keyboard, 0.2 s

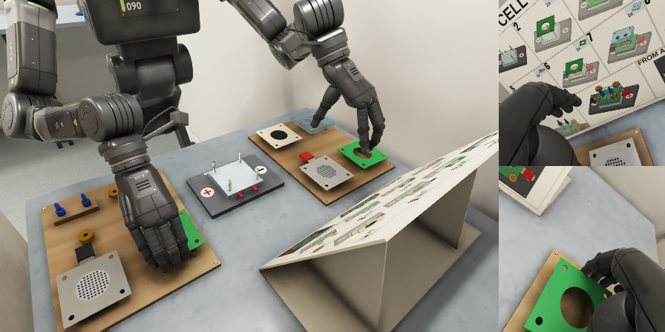R -129 416 301, 4 100 -2, 55 -4 -83, 87, tips 15 -4 124, 21 98 125, 4 98 125, -13 99 121, -28 94 108. L 189 302 468, 0 100 0, -72 0 70, 96, tips 15 12 123, 21 -106 124, 4 -106 125, -13 -107 122, -28 -104 102. Base. Camera 446, 2 64 77, 100 -3 0

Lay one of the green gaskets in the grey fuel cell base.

R> d1 r23 w2 x15
